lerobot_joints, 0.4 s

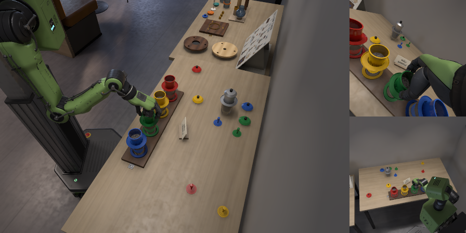R joints 3 7 122 -88 12, 473 -198 135, 0 0 -100, 99 -17 0, 56, tips 15 10 124, 24 82 126, 7 81 126, -10 42 58. Torso joints 785. Base. Camera 573 -846 900, 1 64 -77, 100 -3 0
{"j1.pos": 3.0, "j2.pos": 6.9, "j3.pos": 121.9, "j4.pos": -88.3, "j5.pos": 11.6, "grip.pos": 58, "thumb_x.pos": 15.2, "thumb_y.pos": 10.5, "thumb_z.pos": 124.4, "index_x.pos": 24.0, "index_y.pos": 81.9, "index_z.pos": 125.6, "middle_x.pos": 6.6, "middle_y.pos": 81.3, "middle_z.pos": 125.7, "ring_x.pos": -9.9, "ring_y.pos": 42.3, "ring_z.pos": 58.4, "t1.pos": 784.8, "forward.pos": 0.0, "left.pos": 0.0, "turn_left.pos": 0.0}

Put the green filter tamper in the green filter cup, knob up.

{"j1.pos": 4.5, "j2.pos": 7.0, "j3.pos": 123.6, "j4.pos": -91.5, "j5.pos": 11.7, "grip.pos": 69, "thumb_x.pos": 15.2, "thumb_y.pos": 5.5, "thumb_z.pos": 124.4, "index_x.pos": 24.0, "index_y.pos": 87.6, "index_z.pos": 125.6, "middle_x.pos": 6.7, "middle_y.pos": 86.9, "middle_z.pos": 125.7, "ring_x.pos": -9.8, "ring_y.pos": 40.2, "ring_z.pos": 65.5, "t1.pos": 784.9, "forward.pos": 0.0, "left.pos": 0.0, "turn_left.pos": 0.0}
